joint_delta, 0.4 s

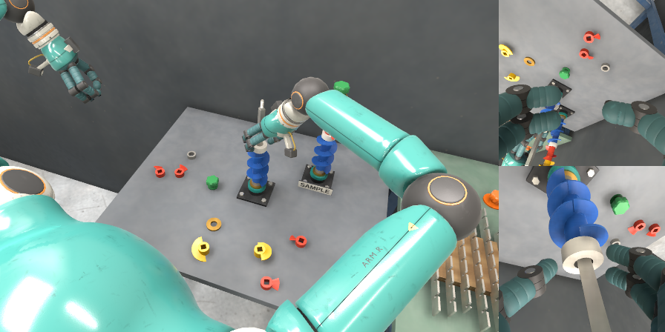R joints 127 52 -85 91 110 -56 -81, 566 44 195, 14 50 -86, -84 51 16, 43, tips 0 -31 145, 12 30 146, -12 29 147. L joints 79 132 -51 105 147 -75 -134, 404 419 279, 22 -45 -87, 71 69 -18, 32, tips 0 25 130, 12 -24 131, -12 -24 130. Torso joints 360. Base. Camera 16 -261 763, 59 36 -72, 55 -84 3

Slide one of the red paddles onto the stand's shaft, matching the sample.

R518572526568519467512501t500500500m500500500 L500500500501500500500501t500500500i500500500m500500500 B500500500
